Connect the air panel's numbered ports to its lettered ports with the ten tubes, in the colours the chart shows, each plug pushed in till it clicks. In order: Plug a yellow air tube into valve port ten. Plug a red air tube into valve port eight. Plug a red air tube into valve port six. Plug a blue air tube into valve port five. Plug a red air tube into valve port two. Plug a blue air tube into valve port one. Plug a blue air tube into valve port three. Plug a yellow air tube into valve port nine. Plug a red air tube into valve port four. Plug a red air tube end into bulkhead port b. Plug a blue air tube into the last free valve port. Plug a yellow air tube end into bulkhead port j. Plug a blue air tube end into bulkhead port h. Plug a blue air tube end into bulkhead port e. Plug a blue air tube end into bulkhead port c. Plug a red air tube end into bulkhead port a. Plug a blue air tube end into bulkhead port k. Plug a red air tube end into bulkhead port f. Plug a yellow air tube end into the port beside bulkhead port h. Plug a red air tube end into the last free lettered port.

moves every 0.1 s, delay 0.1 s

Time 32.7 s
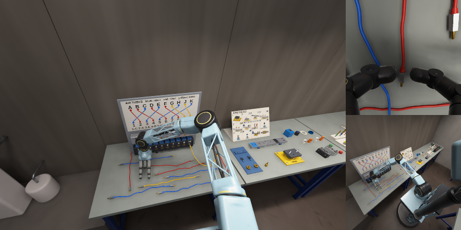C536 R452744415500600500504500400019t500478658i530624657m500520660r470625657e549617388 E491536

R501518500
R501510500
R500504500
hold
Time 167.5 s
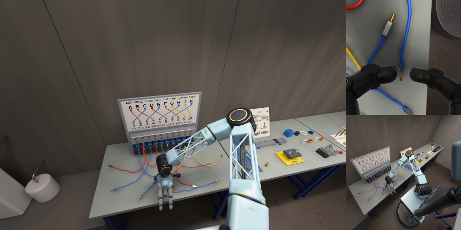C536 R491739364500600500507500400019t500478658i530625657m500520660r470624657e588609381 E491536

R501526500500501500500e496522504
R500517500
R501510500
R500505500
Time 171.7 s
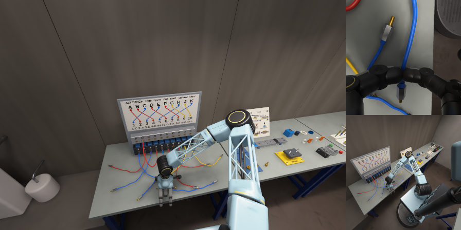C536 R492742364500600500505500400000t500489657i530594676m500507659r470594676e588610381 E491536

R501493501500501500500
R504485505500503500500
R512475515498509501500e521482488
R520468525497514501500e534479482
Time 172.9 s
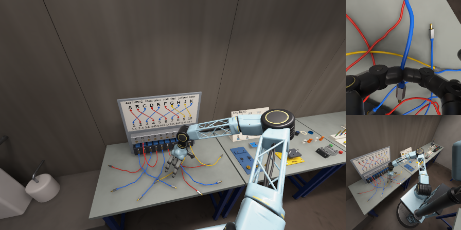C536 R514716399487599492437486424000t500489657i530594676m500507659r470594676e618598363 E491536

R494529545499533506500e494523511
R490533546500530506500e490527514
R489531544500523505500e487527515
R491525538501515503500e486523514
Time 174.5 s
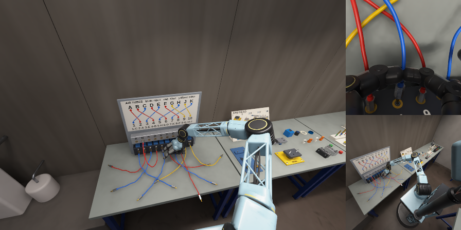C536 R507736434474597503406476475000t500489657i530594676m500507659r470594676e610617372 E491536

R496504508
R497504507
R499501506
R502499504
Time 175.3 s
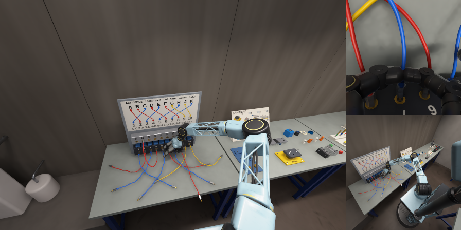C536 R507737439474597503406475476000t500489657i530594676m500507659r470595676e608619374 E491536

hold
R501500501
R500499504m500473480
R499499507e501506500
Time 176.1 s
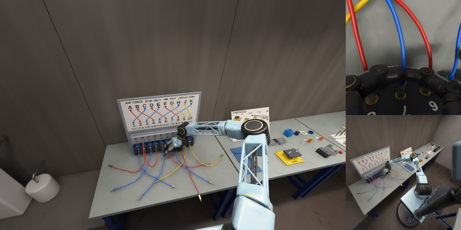C536 R507736441474597503406475476000t500489657i530594676m500508660r470595676e607620375 E491536

R499500513
R499500511
R499500509t500516489
hold
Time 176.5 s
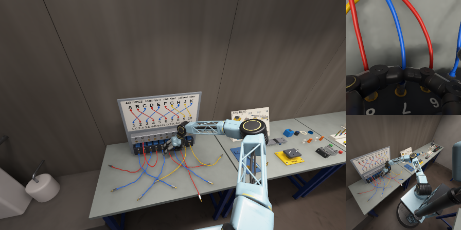C536 R506736443474597503406476477000t500489657i530594676m500508660r470595676e606621376 E491536

hold
hold
R500500504m500474481
R501500500t500510493i500508496m500482487r500506497
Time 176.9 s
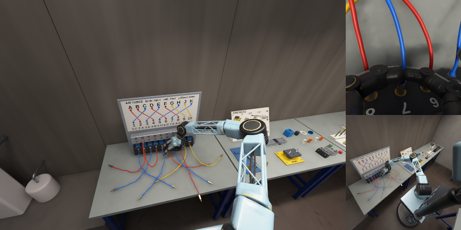C536 R506736443474597503406476477000t500489657i530594676m500508660r470595676e605621376 E491536

R501500498t500498498i500520489m500498495r500519490
R502500497t500489502i500519489m500510500r500522487
R502500497t500488500i500520487m500513500r500520487
Rt500489501i500514489m500512501r500513489
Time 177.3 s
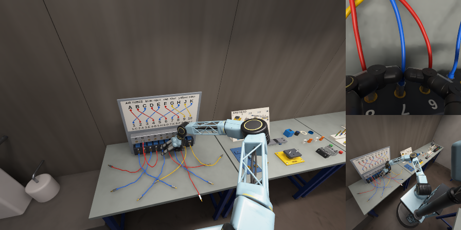C536 R507736441474597503406476476004t500485657i530612667m500513659r470613666e607619375 E491536

R502501498t500490501i500510492m500506501r500509493
Rt500491501m500501500
Ri500504496m500499500r500505496
Rt500492502i500502498
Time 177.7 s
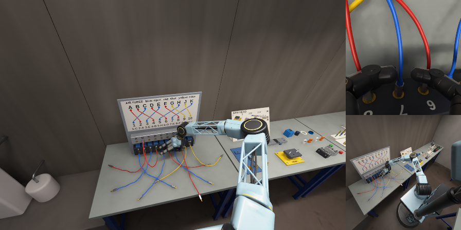C536 R506736441474597503406476475018t500479656i530623658m500521660r470622659e607619375 E491536

Rr500502498
Rt500493503i500503497
Rt500494503
R505500499t500494503
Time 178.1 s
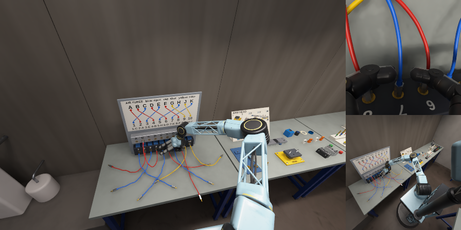C536 R506736441474597503406476475020t500477657i530622659m500520660r470625657e606619375 E491536

R506495497t500494503
R510488495500502500500t500495503e511492493
R523481492500505500500e519484487
R537477491499509499500t500497502e525475481
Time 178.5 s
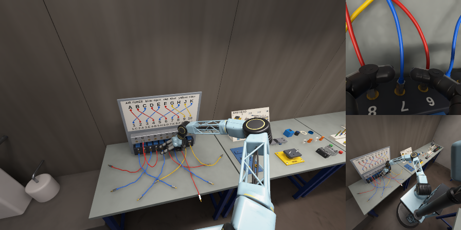C536 R509732440475597503406476477023t500474659i530622659m500520660r470625657e608617373 E491536

R549482491499512497500t500502500e529475477
R557490493499514496500t500505498e530479475
R561497495498515496500e529484475
R563500496498515496500
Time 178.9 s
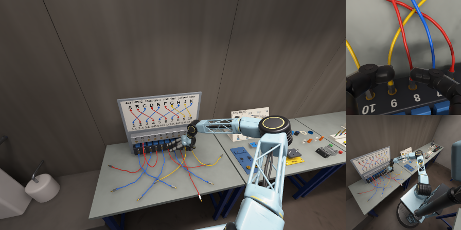C536 R530726437480598507402480495021t500476659i530622659m500520660r470625657e620607364 E491536

R562501497498516496500
R562501498497517496500e519487479
R562500499497518496500e518490480
R562500499497518496500e515490482
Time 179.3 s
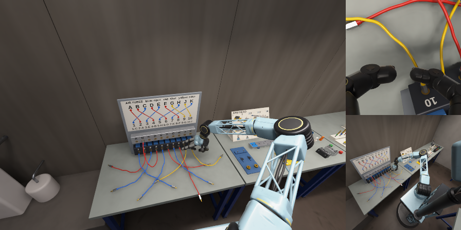C536 R557726435487599508403485520019t500478658i530622659m500520660r470625657e630600354 E491536

R561498499497519495500e513489483
R561497499496519495500e511491485
R562497500496520496500e510493486
R561497501496520497500e509495488
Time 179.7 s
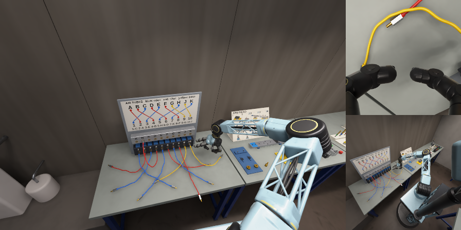C536 R584726435495600506412493547019t500478658i530622659m500520660r470625657e636597346 E491536

R554496501496518497500e507497491
R544497500496515497500e504499495
R531498500497511498500e502500497
R519499500498507498500e501500499
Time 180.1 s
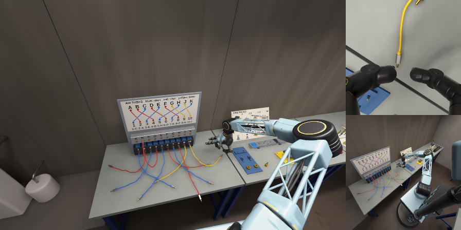C536 R606724435499600501426499568019t500478658i530622659m500520660r470625657e640595341 E491536

R508499500e500499500
Re499499501
R500500500
R500500500500500500500
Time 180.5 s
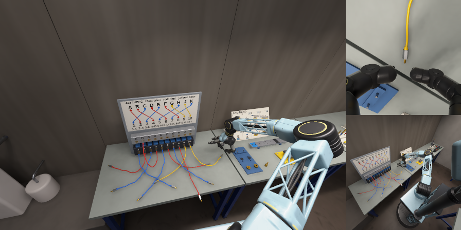C536 R609724435500600500429500571019t500478658i530622659m500520660r470625657e640596341 E491536

R500501500
R498506499
R495514498
R492526497
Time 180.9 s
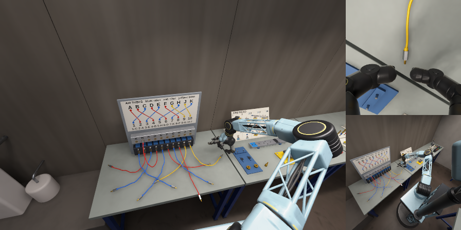C536 R609726435500600500429500571019t500478658i530622659m500520660r470625657e640596341 E491536

R490536496e498519510
R490542495e499523510
R491541496e499524510
R495534497e498520509
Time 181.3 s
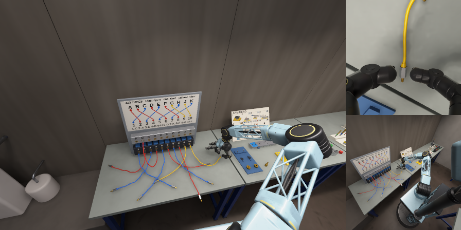C536 R605741433500600499429501571019t500478658i530622659m500520660r470625657e639603345 E491536

R497527498e498516507
R498518499e499511504
R500510500
R500504500
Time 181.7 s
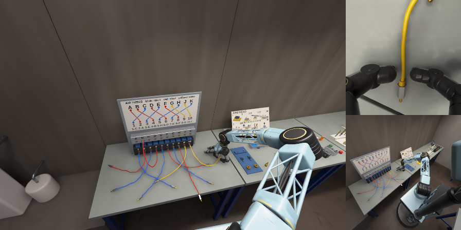C536 R603752432500600499429500571019t500478658i530622659m500520660r470625657e639611349 E491536

R500502500t500499500i500502498m500499500
Rt500501500i500501499m500496499r500498502
Rt500503499i500497502m500494498r500493506
Rt500505498i500495504m500490496
Rt500511495i500495504m500484491r500493506
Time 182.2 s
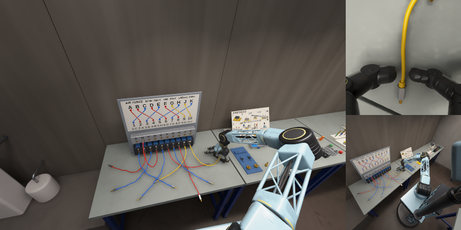C536 R604752433500600500429500571016t500478657i530621661m500517659r470623659e639611349 E491536

Rt500516492i500494505m500478486r500492506
Rt500515493i500492506m500481489r500492506
Rt500514493i500492506r500492506
Rt500515492i500492506m500481489r500492506
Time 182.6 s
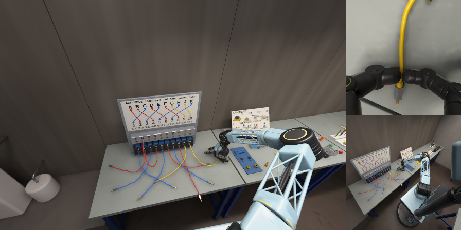C536 R603752433499600501429499571000t500485655i530617664m500508655r470617664e639611348 E491536

R500500500500500500500t500516491m500479488
Ri500492505r500492506
Rt500516490i500494504m500478486
Rt500517489m500477485
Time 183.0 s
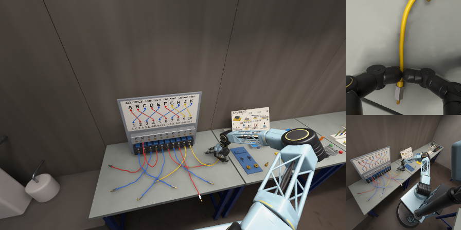C536 R603752433498600502429497571000t500486657i530612667m500508657r470612668e640611347 E491536

Ri500493505
Rt500518489r500497502
Ri500495503m500476484
R501502499498500498500i500497502
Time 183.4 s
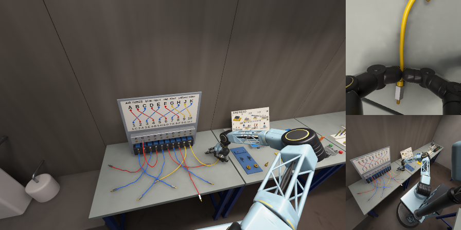C536 R603752433498600502429497571000t500486658i530611669m500508658r470610669e640611347 E491536

R502502498496500496500
R502500497495499496500t500519487m500475483
R502495498
R501490498
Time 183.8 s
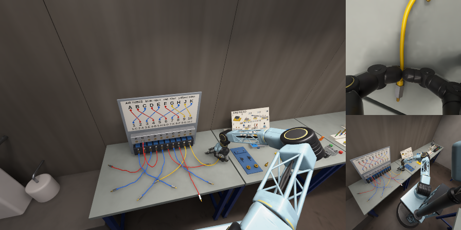C536 R604751433499600501429499570000t500487659i530610669m500508659r470610669e639610348 E491536

R500485499m500474482
R499483501
R500484500t500519486e499490498
R500489500e500494498
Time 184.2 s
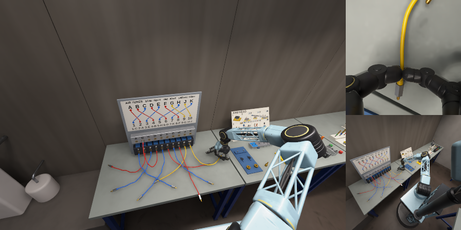C536 R604745433501600499429501570000t500487660i530606672m500508659r470606672e638606348 E491536

Re500498499
R499499500
hold
hold
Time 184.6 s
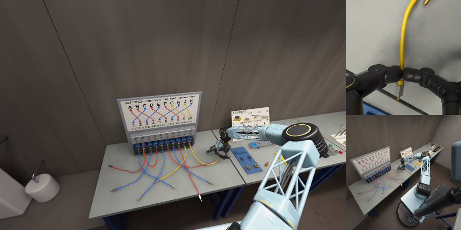C536 R604742432501600498429502570000t500487660i530606672m500508659r470606672e638604347 E491536

R497493500500499500500
R492485500501497500500
R477476500503490501500e499484495
R461471500505483502500e498484496
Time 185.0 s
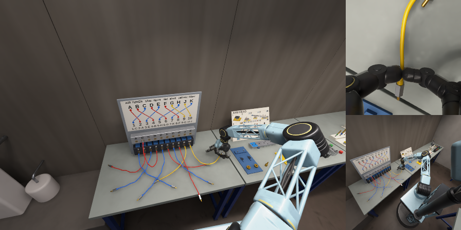C536 R602739432501600499427502569000t500487660i530606672m500508659r470606672e637602347 E491536

R448471501505477503500t500520486e496485498
R442472500506474504500e495488500
R440472498506474505500e496490500
R441469496505475506500e496491500
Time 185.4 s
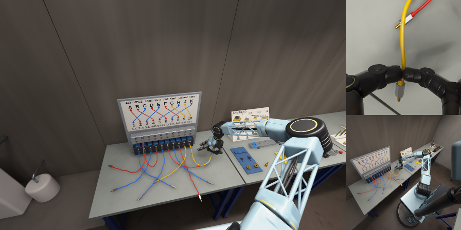C536 R582727433496600506410494542000t500487660i530606672m500508660r470606672e636595346 E491536

R443467493504476506500m500473481e498494499
R444466492503476506500e499497499
R445465492503477507500e498500502
R445467496502478507500e495504507
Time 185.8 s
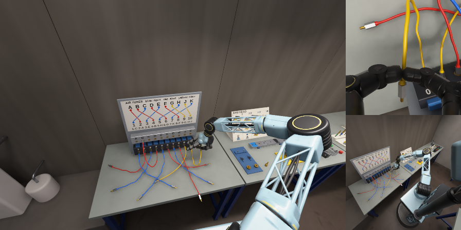C536 R557713430485598510401485506000t500487660i530606672m500508660r470606672e634592346 E491536

R451477507501481506500t500520485e491512515
R460488518500486505500m500473480e487519521
R475498520500492503500e488518519
R489503516
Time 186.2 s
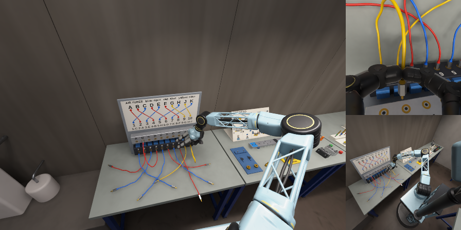C536 R536703433475597506405477478000t500487660i530606672m500507660r470606672e630595352 E491536

R496503508
R499501503500500501500
hold
hold
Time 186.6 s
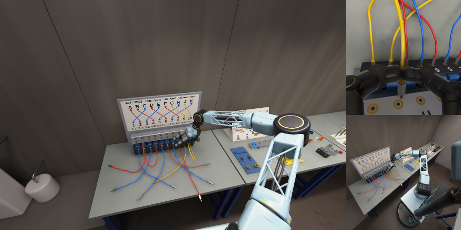C536 R533704437474596505406476476000t500487660i530606672m500507660r470606672e627599355 E491536

hold
hold
hold
R501500504
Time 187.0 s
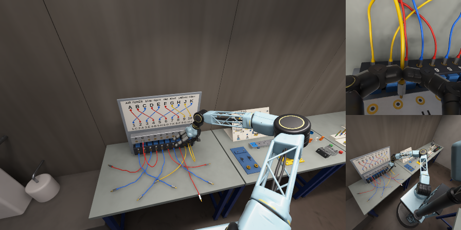C536 R533704437473596505406475476000t500487660i530606672m500507660r470606672e628599355 E491536

R501499508
R501499511
R500499511
R499501509
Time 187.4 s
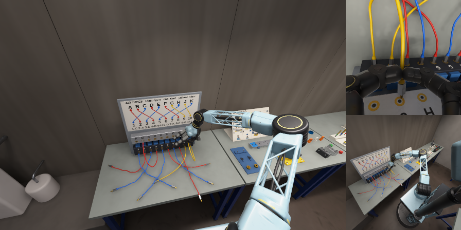C536 R533704440473596505406475476000t500487660i530606672m500507660r470606672e627600356 E491536

R498504508
R497504507
R497502506501500500500
R498501504
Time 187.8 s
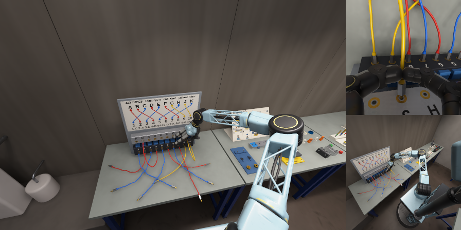C536 R532705443473596505406475476000t500487660i530606672m500507660r470606672e625601359 E491536

R499501502
R499501502
hold
hold
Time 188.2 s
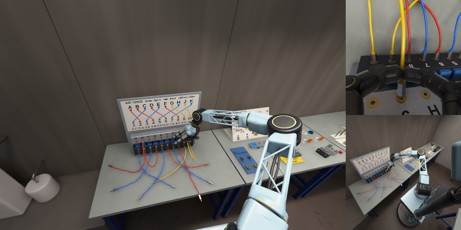C536 R532706444473596506406475476000t500487660i530606672m500508660r470606672e624602359 E491536

hold
R499498505e499504502
R497497508
R496497510
R497498511
